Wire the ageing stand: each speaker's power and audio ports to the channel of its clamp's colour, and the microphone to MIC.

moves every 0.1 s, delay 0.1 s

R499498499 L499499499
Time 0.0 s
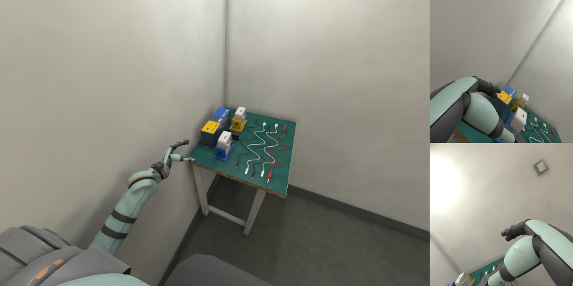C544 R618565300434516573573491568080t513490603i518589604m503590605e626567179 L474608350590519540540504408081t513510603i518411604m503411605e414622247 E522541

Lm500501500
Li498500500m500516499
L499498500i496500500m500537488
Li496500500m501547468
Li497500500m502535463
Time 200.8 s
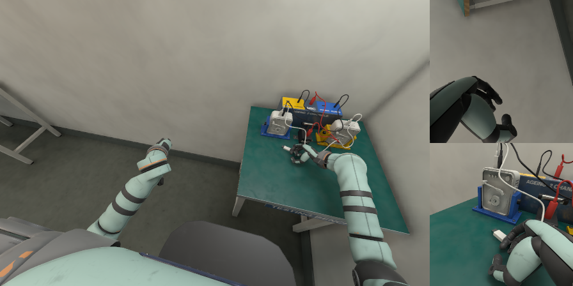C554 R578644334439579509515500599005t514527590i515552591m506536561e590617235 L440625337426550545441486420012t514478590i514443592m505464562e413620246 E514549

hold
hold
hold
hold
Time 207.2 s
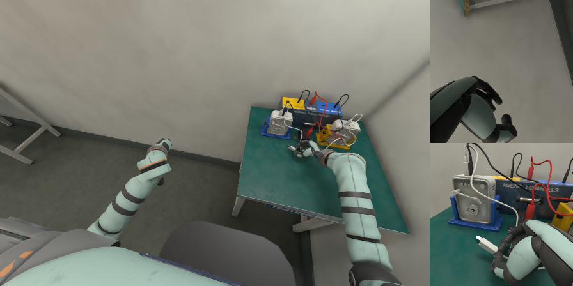C554 R583640339440576525539500592000t515531590i516544592m505537558e588618235 L440625337426550545441487420012t514478590i514443592m505464562e414620246 E514549

R502481498t501504498i501496498e503498503
R501489499
hold
R500498499
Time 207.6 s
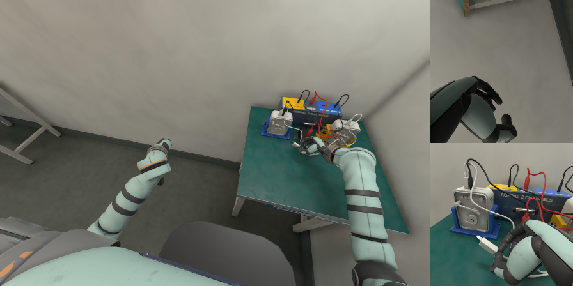C554 R584634339440576525539501592000t515531590i516544592m505537559e590617235 L440625337426550545441486420012t514478590i514443592m505464562e413620246 E514549

Rt501505498i501495497
R500497499t501506498i501494497
R502490499499500498500t501507497m500500499
R503480499498500496500i500493496
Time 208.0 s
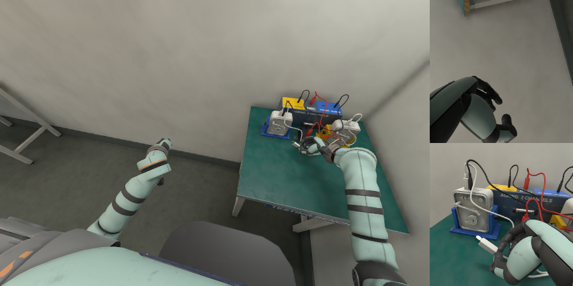C554 R584633339440576525539501592000t515531591i517544592m505537559e590617235 L440625337426550545441486420012t514478590i514443592m505464562e413620246 E514549

R505470499497500492500t500508496i500492495
R508462498496500489500t501509496m500500499
R509458498494500487500
R511457498493501486500t501510495i500491494e519480522
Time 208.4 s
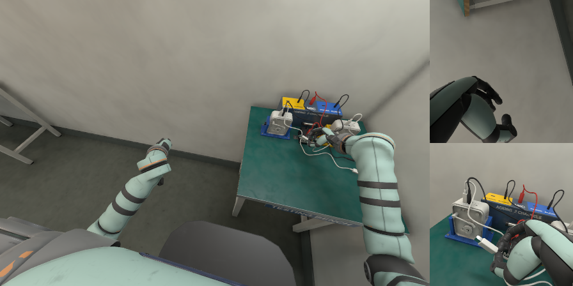C554 R587620338451585521540500592000t515532591i518543592m505537558e596613239 L440625337426550545441487420012t514478590i514443592m505464562e413620246 E514549

R512459498494501485500t501511494i500490493m500500499
R511460499494500485500
R511461499493500485500t502512493i502489492
R511461498493500485500
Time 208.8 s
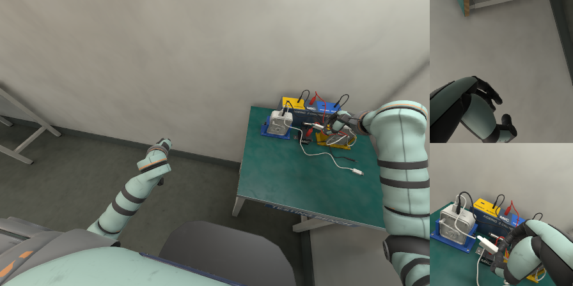C554 R593602338472595512541500591000t514532591i516544592m505537557e605603248 L440625337426550545441486420012t514478590i514443592m505464562e413620246 E514549

R511462498494500485500t502513492i503488491m500500499
R511464498494500486500
R510467498494501488500t502514491i503487490e506474519
R508471499495501489500
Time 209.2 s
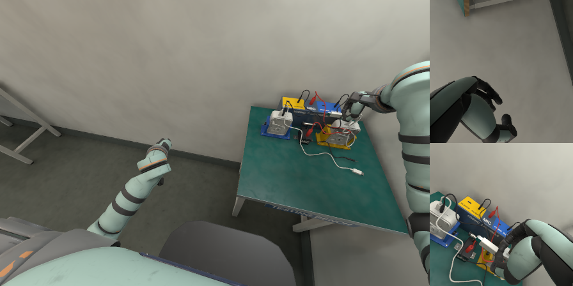C554 R599587337494600503541500591000t514532591i516544592m505537556e611590258 L439625337426550545441486420012t514478590i514443592m505464562e413620246 E514549

R506477499497500491500t503515491i504486489m500501499
R504483499497500493500
R503490499t503516490i504485488m500501499
hold
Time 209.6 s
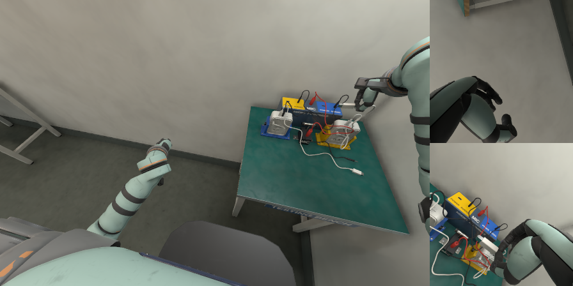C554 R602578337506600498542499591000t514532591i516544592m505538555e613581263 L440625337426550545441486420012t514478590i514443592m505464562e413620246 E514549

R499498499t503517489i504484487m500500499
hold
Rt503518488i504483486m500500499
hold
